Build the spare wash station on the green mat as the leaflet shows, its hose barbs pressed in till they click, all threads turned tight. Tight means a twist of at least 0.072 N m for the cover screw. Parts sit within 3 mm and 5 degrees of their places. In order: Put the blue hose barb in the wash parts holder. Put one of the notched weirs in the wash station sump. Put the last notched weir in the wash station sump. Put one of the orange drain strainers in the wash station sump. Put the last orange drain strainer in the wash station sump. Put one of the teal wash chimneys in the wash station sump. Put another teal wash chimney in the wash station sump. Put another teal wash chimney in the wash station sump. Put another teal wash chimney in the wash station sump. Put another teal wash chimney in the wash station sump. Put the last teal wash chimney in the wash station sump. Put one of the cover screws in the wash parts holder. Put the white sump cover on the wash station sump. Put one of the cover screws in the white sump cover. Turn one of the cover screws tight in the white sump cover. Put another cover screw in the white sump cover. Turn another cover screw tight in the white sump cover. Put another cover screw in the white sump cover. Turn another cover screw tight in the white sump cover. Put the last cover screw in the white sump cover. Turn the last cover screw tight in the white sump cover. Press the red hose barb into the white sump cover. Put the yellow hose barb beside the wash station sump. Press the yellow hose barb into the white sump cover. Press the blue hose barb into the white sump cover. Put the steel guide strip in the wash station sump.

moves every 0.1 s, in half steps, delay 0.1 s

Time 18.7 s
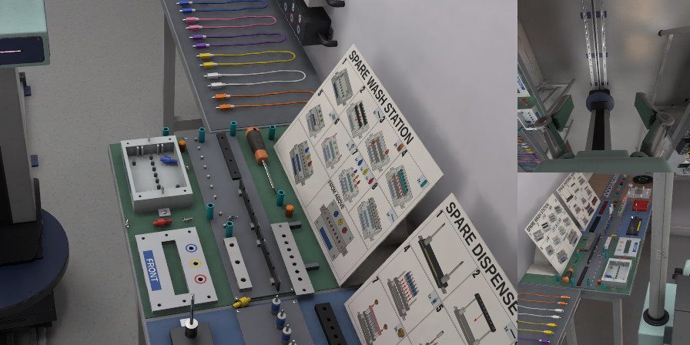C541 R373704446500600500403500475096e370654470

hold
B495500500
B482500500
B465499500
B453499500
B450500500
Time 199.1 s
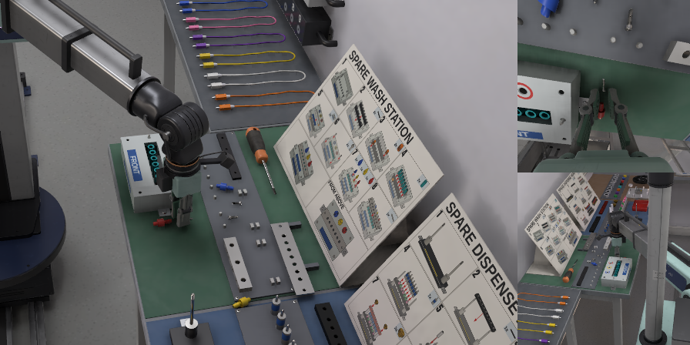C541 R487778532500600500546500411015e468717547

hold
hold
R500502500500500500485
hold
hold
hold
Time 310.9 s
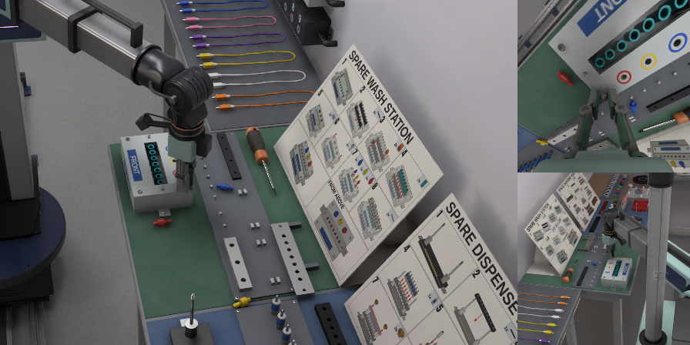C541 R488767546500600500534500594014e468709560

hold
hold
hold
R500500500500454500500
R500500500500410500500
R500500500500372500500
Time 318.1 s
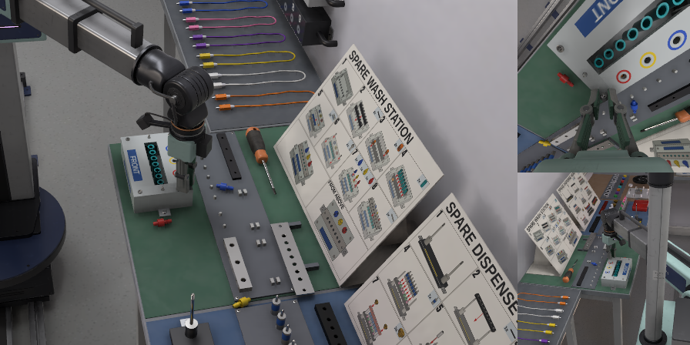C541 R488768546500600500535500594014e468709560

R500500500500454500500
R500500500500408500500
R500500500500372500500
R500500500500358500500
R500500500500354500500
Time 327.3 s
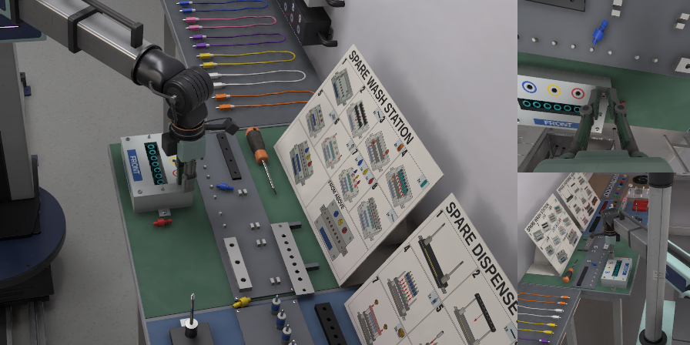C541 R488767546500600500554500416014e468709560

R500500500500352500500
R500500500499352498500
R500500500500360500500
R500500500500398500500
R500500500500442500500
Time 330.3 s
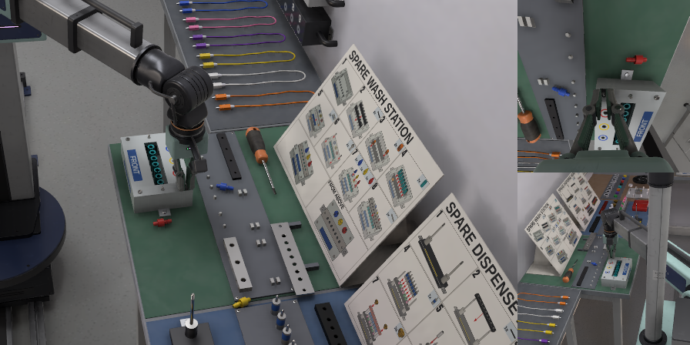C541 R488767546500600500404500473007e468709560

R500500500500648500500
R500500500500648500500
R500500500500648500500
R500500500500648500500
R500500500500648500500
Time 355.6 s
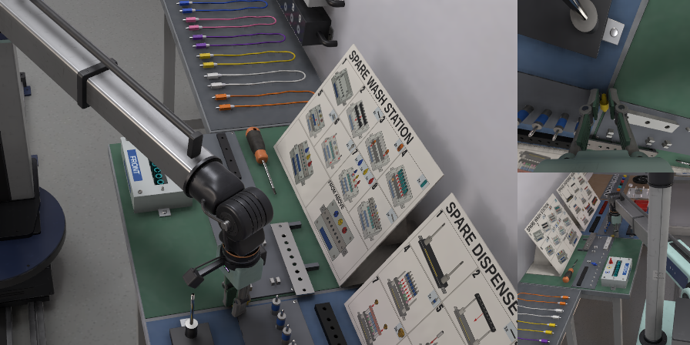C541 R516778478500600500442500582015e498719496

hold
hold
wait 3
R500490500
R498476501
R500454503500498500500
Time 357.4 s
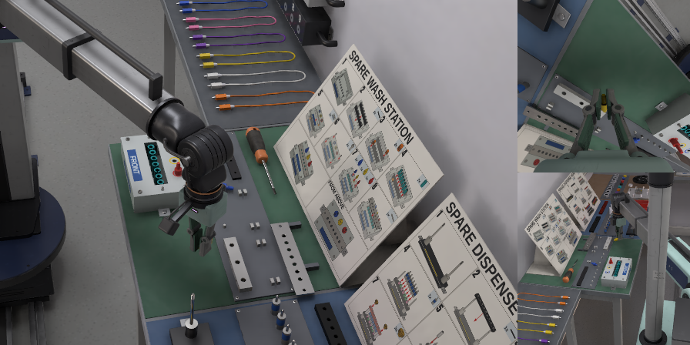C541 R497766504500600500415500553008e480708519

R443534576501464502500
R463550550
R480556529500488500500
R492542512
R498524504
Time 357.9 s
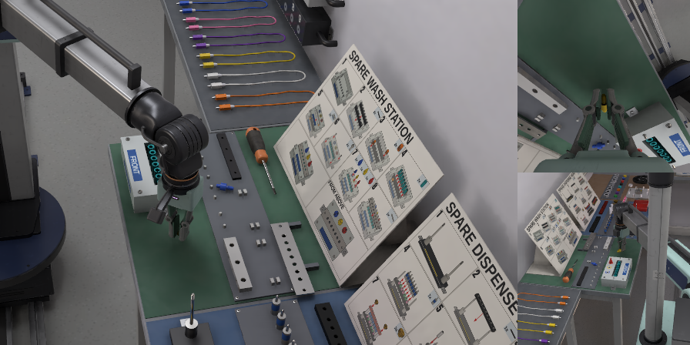C541 R487774517500600500406500535008e469714533

hold
hold
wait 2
R500504500
R500510500
R500514500
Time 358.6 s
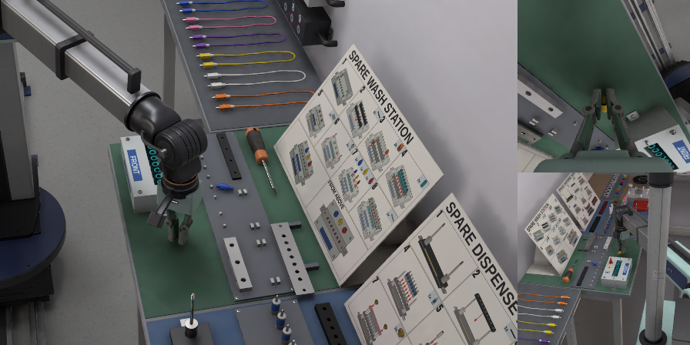C541 R487776517500600500406500535008e469716534

R500514500502498499500
R500510500
hold
R500502500500500500500
hold
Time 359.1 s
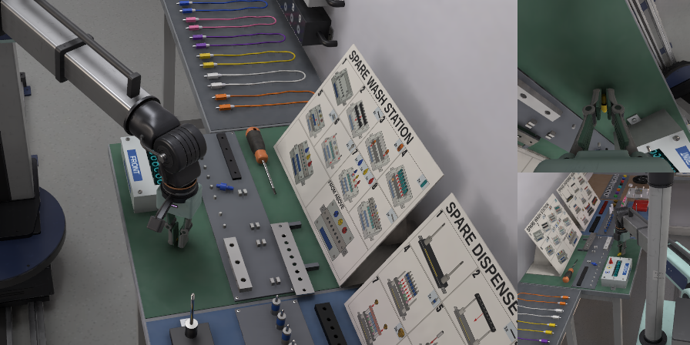C541 R487778517500600500406500534008e469718534

hold
R500500500500500500510
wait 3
R500498500
R500488500
R500474500
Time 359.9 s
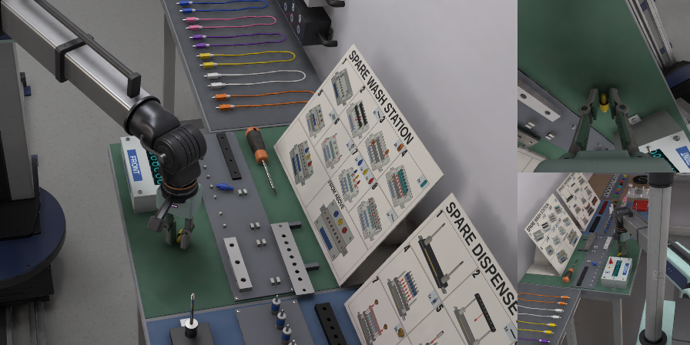C541 R487778517500600500406500534018e469718534

R500456500
R498446501500498500500
R498446501500488500500
R500454500500474500500
R500472500502452499500
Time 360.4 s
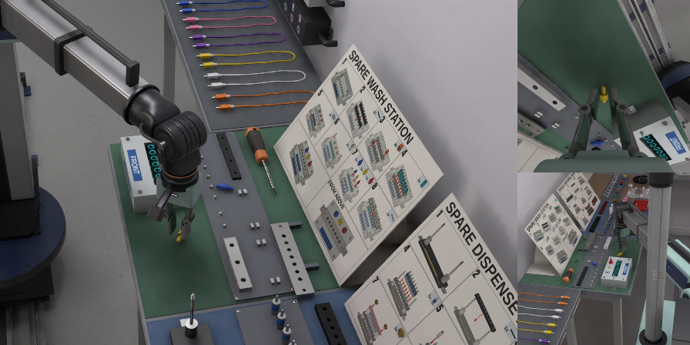C541 R487770517500600500406500533018e469711534

R500488500503432500500
R499500498502410499500
R500504497503396497500
R500508500502386496500
R500508500502382496500
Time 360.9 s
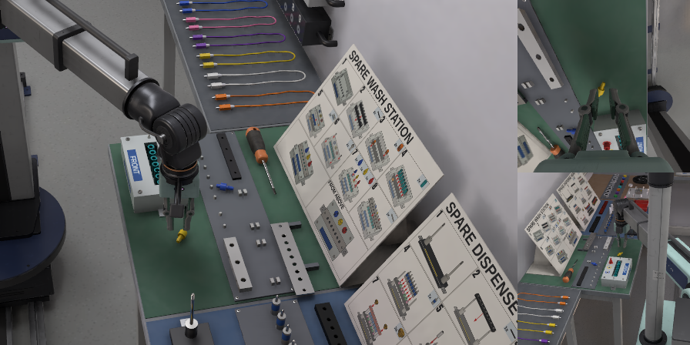C541 R487767517501600502401501486018e468708533

R500508500502380496500
R502508499503378495500
R502508499502378493500
R500508500502378493500
R500506500501380492500
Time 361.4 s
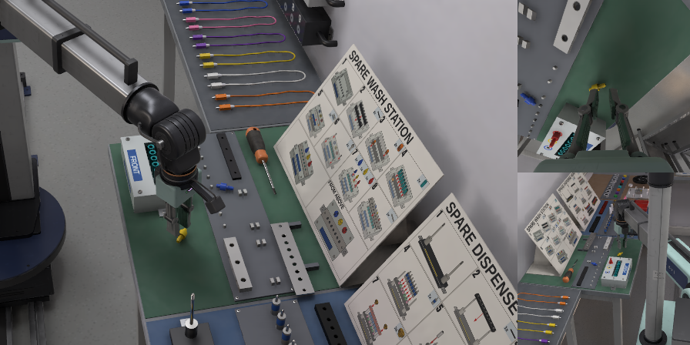C541 R487769517502600505444505417018e468710531

R499506498501380492500
R499508498501380492500
R500508500500380490500
R500508500500380490500
R500506500500380490500
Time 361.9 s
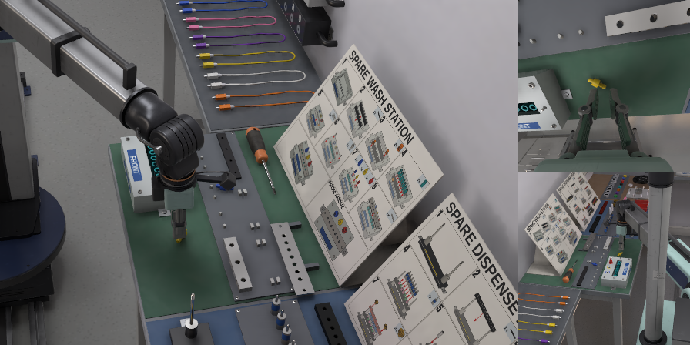C541 R487770517503600507525506403018e468711530

R500506500500382490500
R500506500500388490500
R500506500500408490500
R500504500499432493500
R502502499501460494500
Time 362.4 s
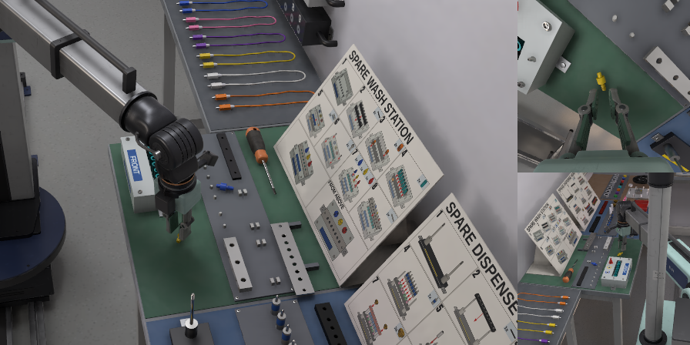C541 R487771517503600509586502450018e468713529

R502500499500480497500
hold
R500500500
hold
hold
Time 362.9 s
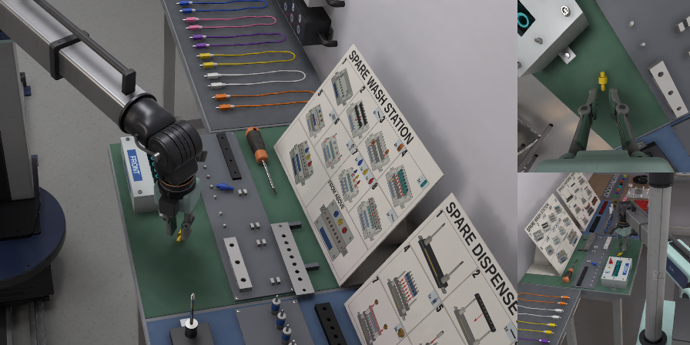C541 R487772517504599510594500466018e467713528

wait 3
R498518501
R497534500500498500500
R497542500
R499538498
R500524500
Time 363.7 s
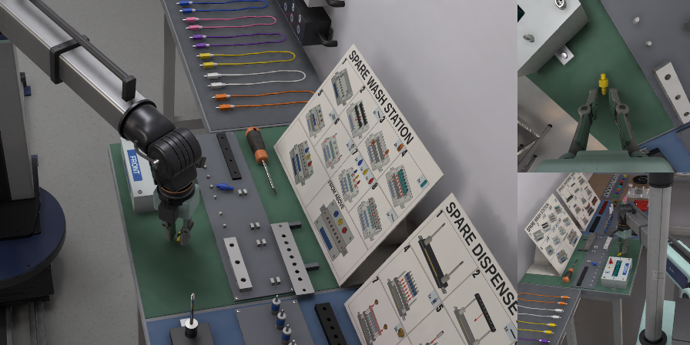C541 R487776517503599510594500467018e467716528

hold
hold
R500500500500500500482
R500500500
hold
hold
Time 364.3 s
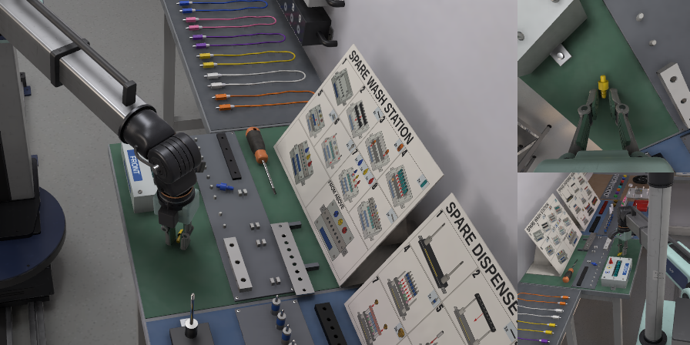C541 R487779517504599510594500467018e467719528

hold
hold
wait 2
R500490500
R500474500
R500446500
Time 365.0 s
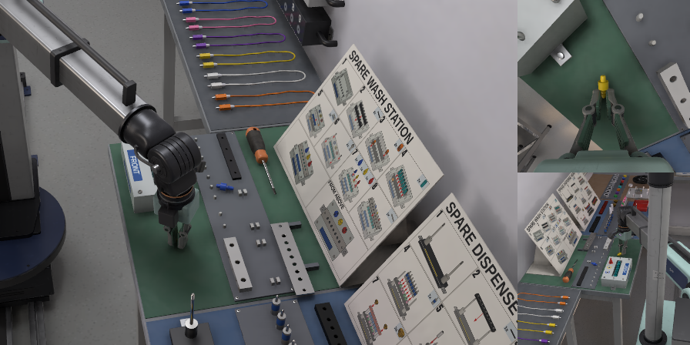C541 R487778517504599510594500467008e467719528

R500418500498500501500
R499400506494500502500
R497396515488500504500
R497414531475500510500
R495436548458500515500
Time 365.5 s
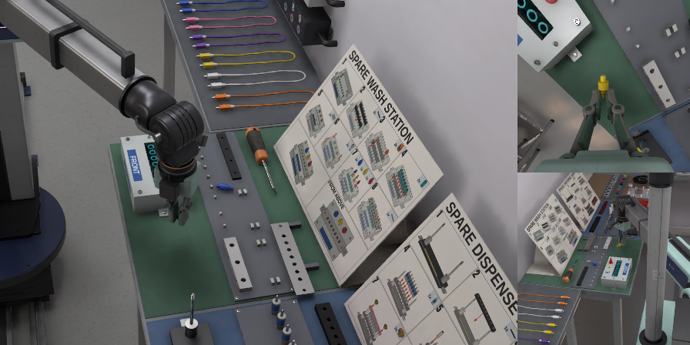C541 R487761518502600506594500467008e467705530

R494462569442500521500
R492478583430500525500
R491490594421500530500
R490492600415500532500
R492492602413500532500
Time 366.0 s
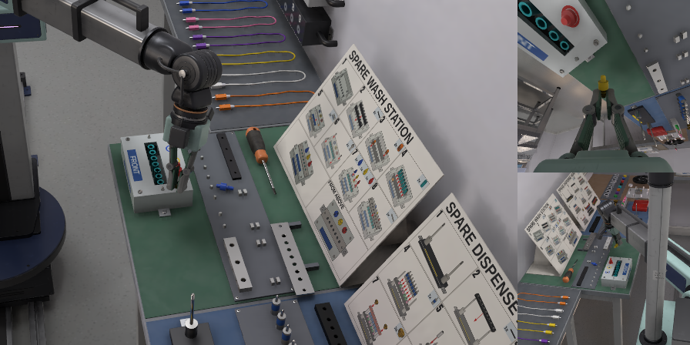C541 R485755533486593465594501466008e471700562

R491488604411498530500
R491488604411498530500
R493486603414498530500
R493488600419500529500
R494492592424500527500
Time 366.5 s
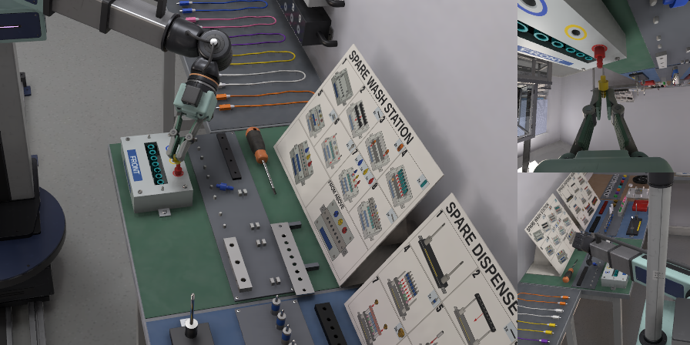C541 R483753553471551419594500467008e476717604

R496512578436500523500
R496532562448500518500
R497550541466500512500
R499554524
R499542508
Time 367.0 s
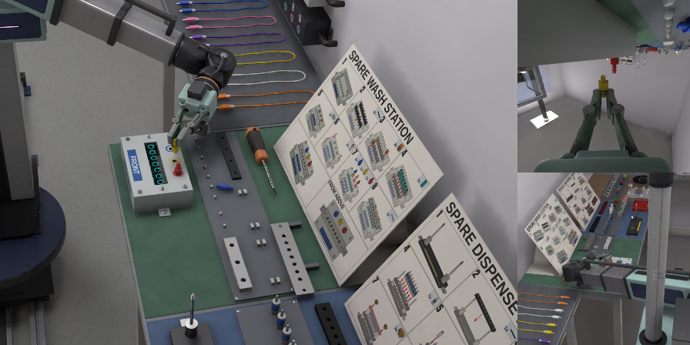C541 R482757567467512406594500467008e478741625

R500524503
R500508500500500500500
R500502500
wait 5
R500500500498500501500
R500500500496500501500
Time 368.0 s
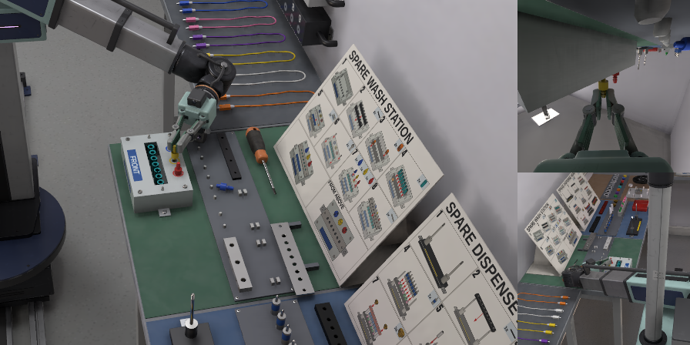C541 R482761568467511406594500467008e478747626

R501500502494500502500
R501502502494500502500
R501504502
R500508500
R500510500498500501500
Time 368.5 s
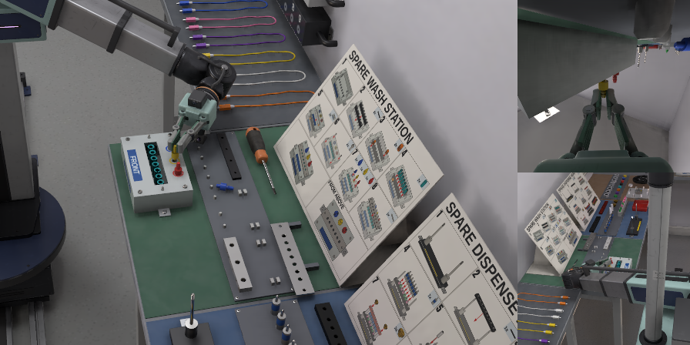C541 R482761568467507406594500467008e478749626

R500512500
R500512500
R500510500
R500510500
hold
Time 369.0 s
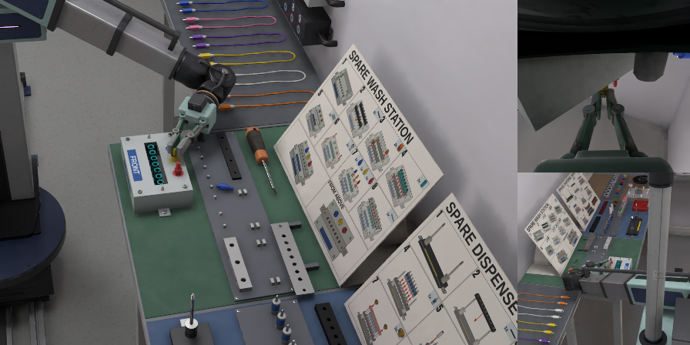C541 R482764568467506406594501467008e478751626

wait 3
R500504500
R500508500
R500512500
R500516500
R500518500
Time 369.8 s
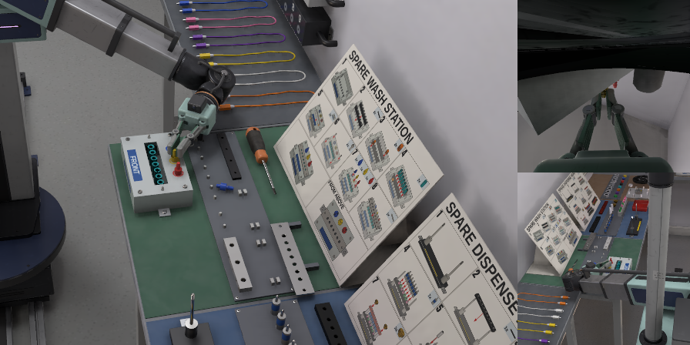C541 R482764568467506406594500467008e478752626

R500520500
hold
hold
R502510499
R502504499
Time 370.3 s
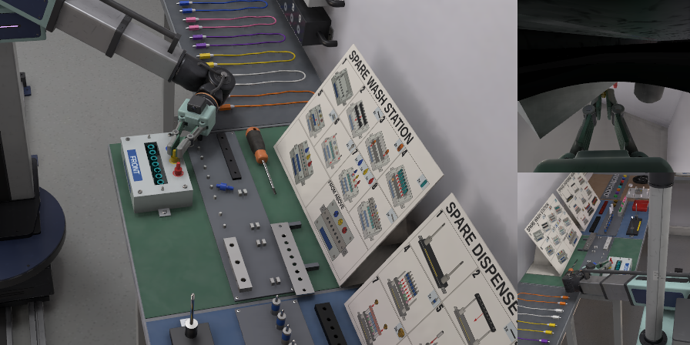C541 R482765568467504406594500467008e478753626

R502498499
R502494499
hold
hold
R501494502
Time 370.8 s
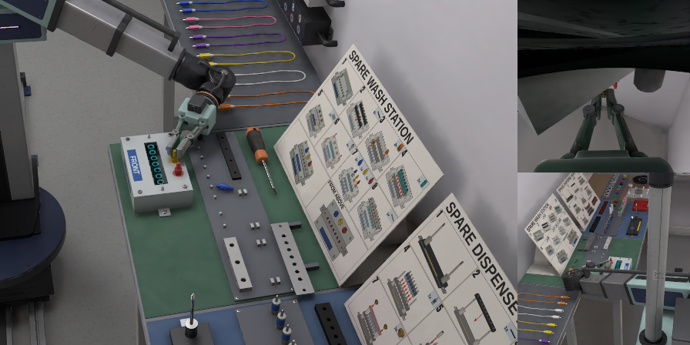C541 R482764568467507406594501467008e478751626

hold
hold
R500500500500500500500
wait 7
R500500500500500500512
hold
hold
hold
R500498500
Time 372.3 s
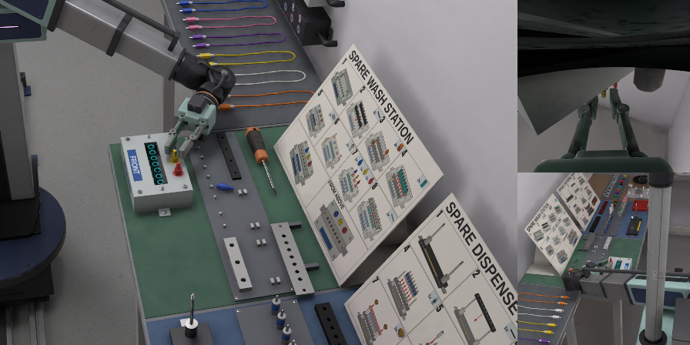C541 R482764568467507406594501467020e478751626

R500486500
R501470502499500498500
R501450502
R503440500498500494500
R503448497499502483500
R507464497498504466506
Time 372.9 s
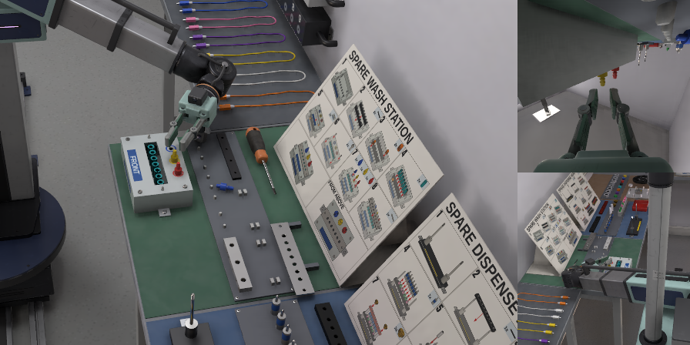C541 R482758568467507406594500467020e478746626

R512486493498510443500
R517500492497514420500
R520508489496522403500
R522514490496528396500
R524514488495534391500
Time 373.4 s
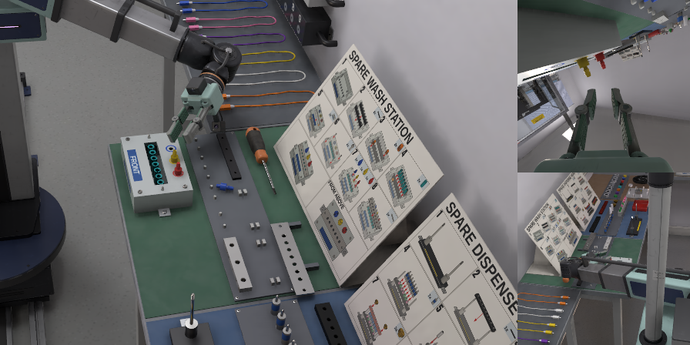C541 R485754567466520408584462461026e481737624

R525516490495540391500
R525514490495546391500
R525514490495550394500
R524514488496556398500
R524514488497562400500
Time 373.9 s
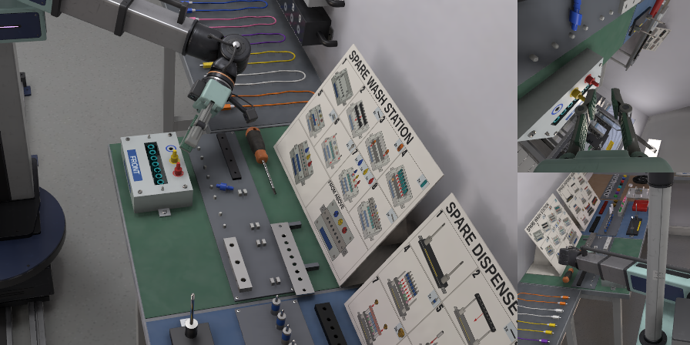C541 R490757565465544417523418448026e486728618

R525514490496566403500
R525514490497572407500
R525514490496576411500
R525514490496580416500
R525512490497584420500
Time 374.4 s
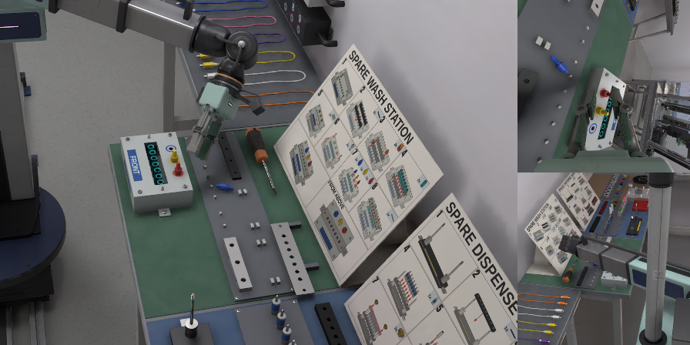C541 R495760562467565432445428458026e490720608

R525512490500590423500
R525514490499594429500
R525514490500596433500
R525514490501600438500
R524512491503602443500
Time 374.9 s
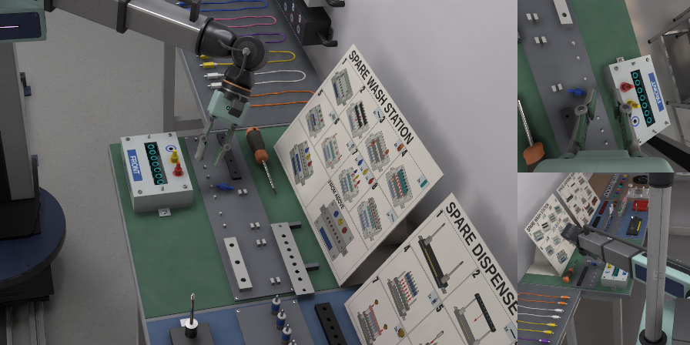C541 R500763561469582451405470509026e494714597

R524512491503606449500
R527512492503608456500
R525512490504610461500
R525512490505610465500
R525512490507612471500
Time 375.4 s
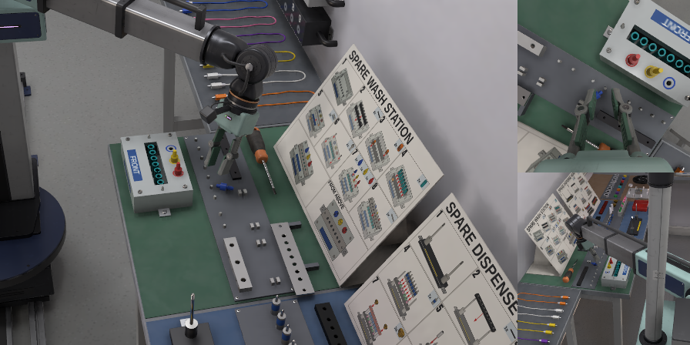C541 R505766559473593475431500572026e497711583

R524510491508612478500
R522510492509604485500
R519510492507590489500
R515516496505564493500
R509518498505540496500
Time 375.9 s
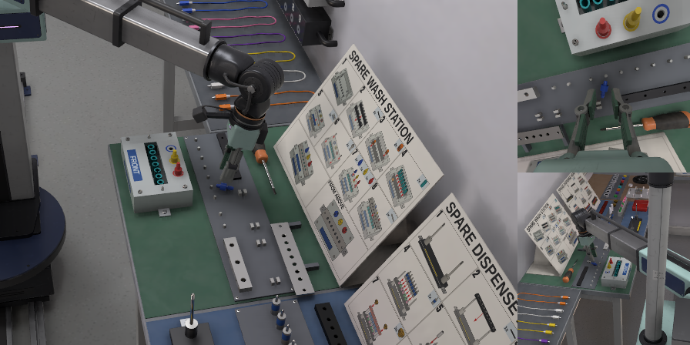C541 R510768557478597498498502600026e500710570

R504516499
R502508499502508499500
hold
hold
hold
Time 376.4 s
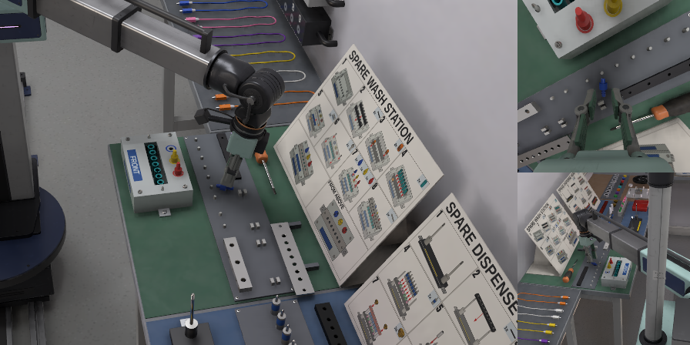C541 R511770557480598504516500599026e500713566

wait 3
R500520500
R500536497
R500544497
R500536497
R500522500
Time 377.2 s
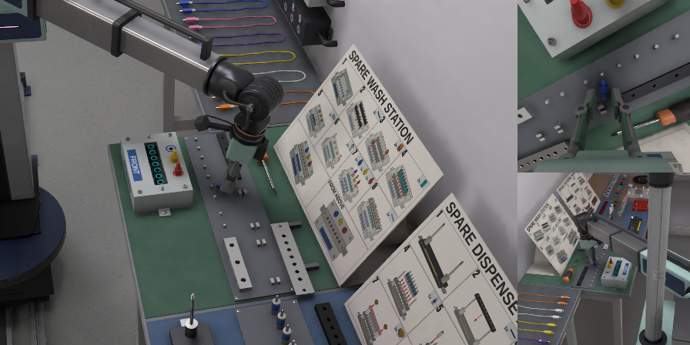C541 R511775556480598504516500599026e500716566

hold
hold
R500502500498500501474
hold
R500500500
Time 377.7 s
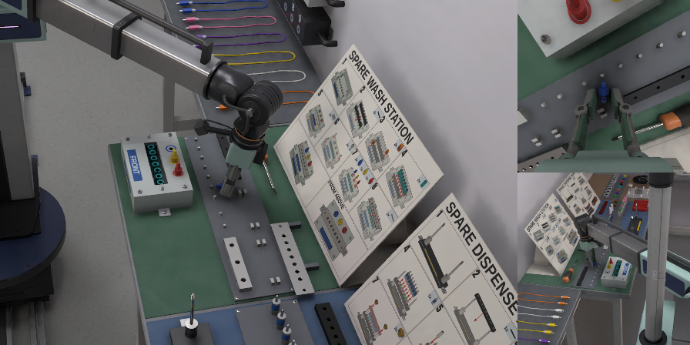C541 R511777556480598503516500599025e501719566

hold
hold
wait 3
R500490500
R500476500
R498456501502500499500
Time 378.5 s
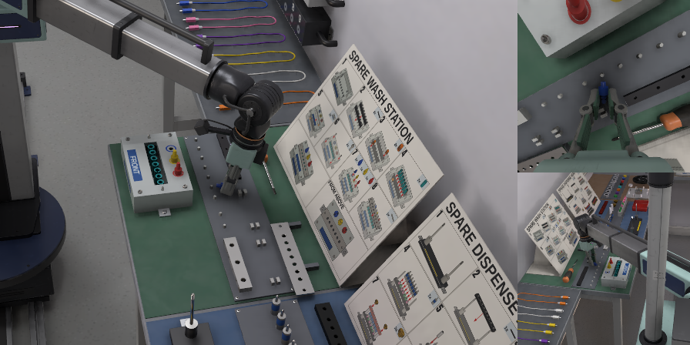C541 R511777556479598503516500599014e501718566

R497442503503500495500
R488444507505496483500
R477454513506492469500
R461466521510488448500
R446472528513484430500
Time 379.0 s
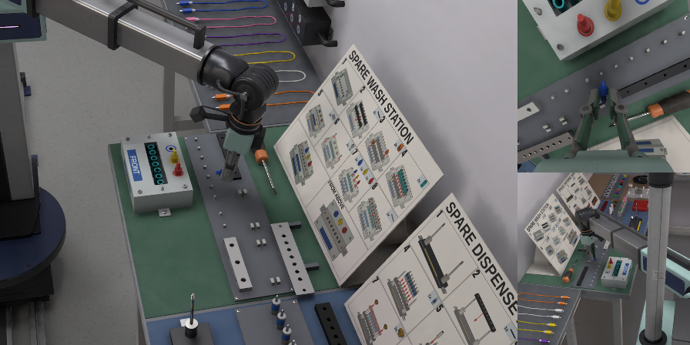C541 R509767557486599505514497599014e495709567

R435474534516480415500
R429472539515478406500
R427470540511480402500
R424468540508482398500
R424468540506484398500
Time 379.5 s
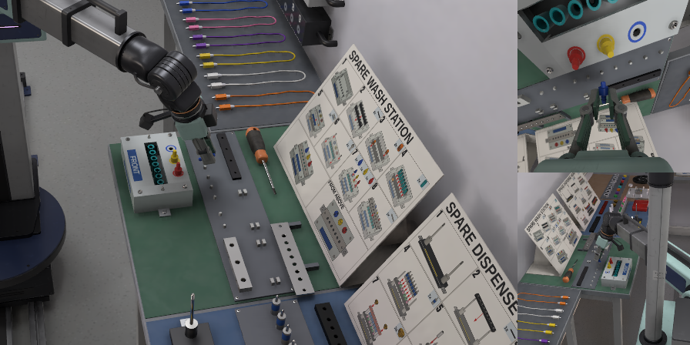C541 R497762564538591517495484599014e455709569

R423466538503486398500
R428468535501488405500
R431474529498492412500
R443496525497496426500
R454520519497498438500
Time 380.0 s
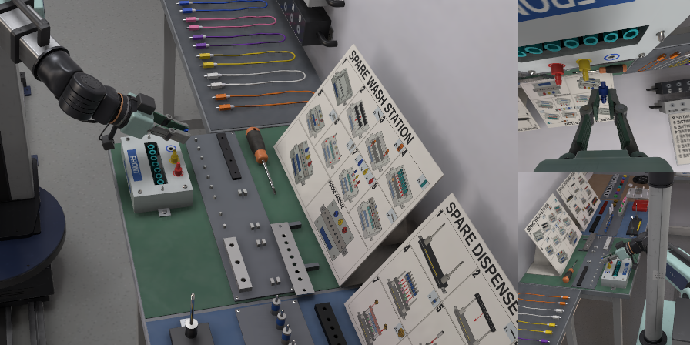C541 R482756572585547526476491597014e417724575

R470540511497500458500
R484548505
R493538503
hold
hold
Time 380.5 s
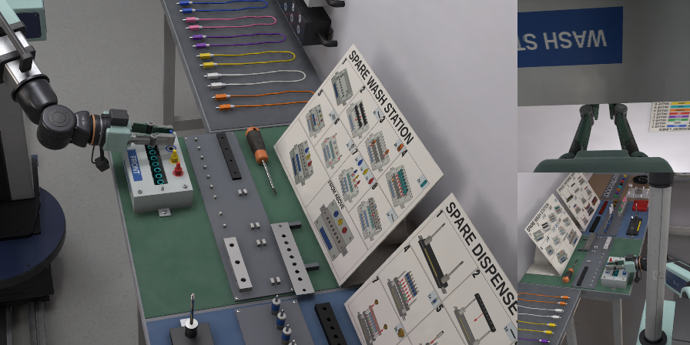C541 R476762575594521525474500597014e407741577

R500502500
hold
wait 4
R500500500500500497500
R500500500502500496500
R500502500502500496500
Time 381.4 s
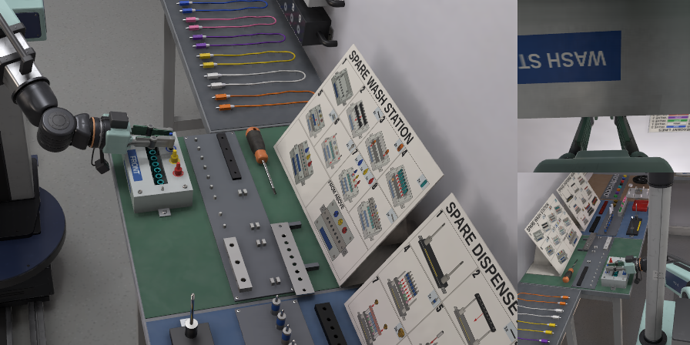C541 R476763575594521526474500597014e407741577

R500502500501500494500
R500504500
R500506500
R500510500502500499500
R500510500
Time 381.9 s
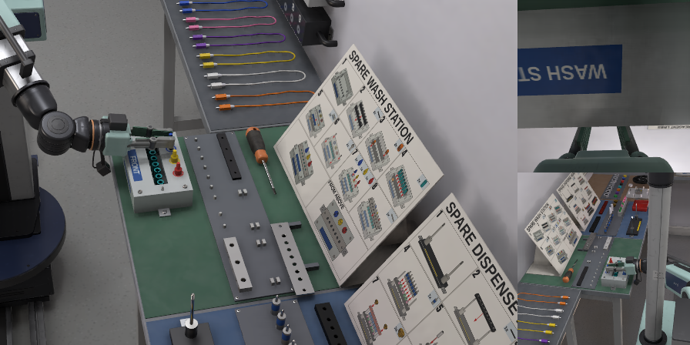C541 R476764575595518526474500597014e407743577

R500512500
R500512500
R500510500
hold
hold
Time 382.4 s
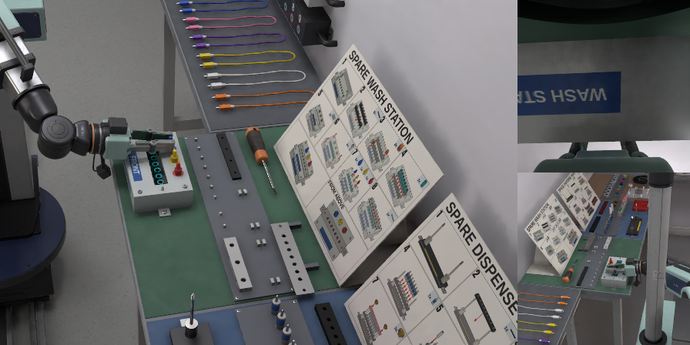C541 R476766575595517526474500597014e407746577

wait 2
R500504500
R500508500
R500512500
R500514500
R500516500
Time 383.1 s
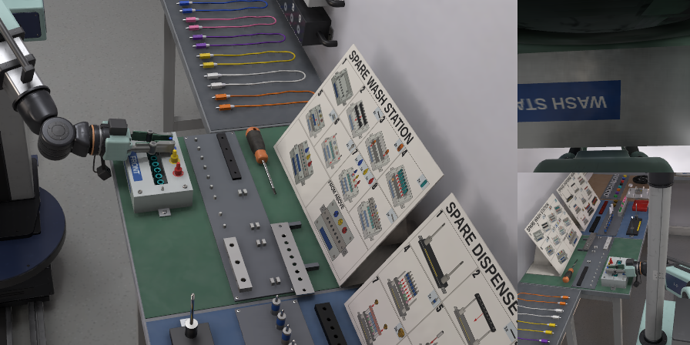C541 R476767575595517526474500597014e407746577

R500518500
hold
hold
R500510500
R500504500
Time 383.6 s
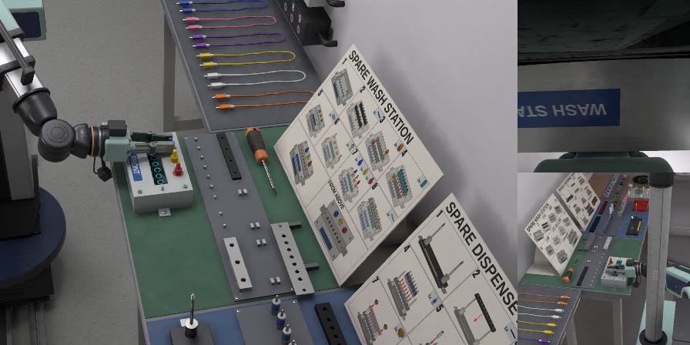C541 R476767575596515525474500597014e407748577

R500498500
R500494500
hold
hold
hold
